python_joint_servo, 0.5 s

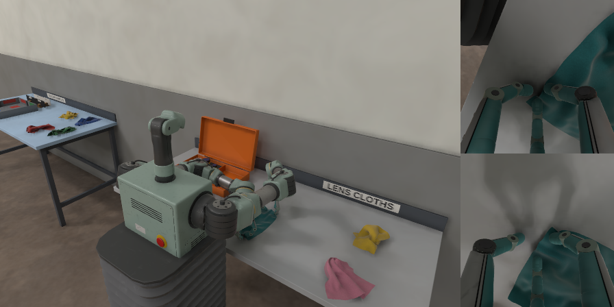R joints 85 10 -107 51 -108 85 21, 636 -100 15, 3 0 -100, -100 9 -3, 47, tips 0 -32 146, 27 15 145, -27 16 146. L joints 72 1 -92 98 -142 109 126, 380 -88 12, -2 0 -100, 44 90 -1, 20, tips 0 21 142, 14 -8 141, -14 -8 141. Torso joints 368. Base. Camera -569 -685 966, 74 52 -43, 58 -81 1
right.servo_j([1.483, 0.170, -1.870, 0.885, -1.890, 1.486, 0.370])
right.gripper.move(0.047)
right.move_thumb(0.000, -0.032, 0.146)
right.move_index(0.027, 0.015, 0.145)
right.move_middle(-0.027, 0.016, 0.146)
left.servo_j([1.258, 0.015, -1.606, 1.709, -2.484, 1.910, 2.201])
left.gripper.move(0.020)
left.move_thumb(0.000, 0.021, 0.142)
left.move_index(0.014, -0.008, 0.141)
left.move_middle(-0.014, -0.008, 0.141)
torso.move(0.368)
base.move(0.000, 0.000, 0.000)

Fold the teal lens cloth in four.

right.servo_j([1.480, 0.172, -1.870, 0.886, -1.891, 1.482, 0.371])
right.gripper.move(0.033)
right.move_thumb(0.000, -0.024, 0.144)
right.move_index(0.017, 0.010, 0.143)
right.move_middle(-0.017, 0.010, 0.143)
left.servo_j([1.257, 0.016, -1.605, 1.709, -2.483, 1.910, 2.200])
left.gripper.move(0.043)
left.move_thumb(0.000, 0.031, 0.147)
left.move_index(0.026, -0.015, 0.147)
left.move_middle(-0.026, -0.015, 0.147)
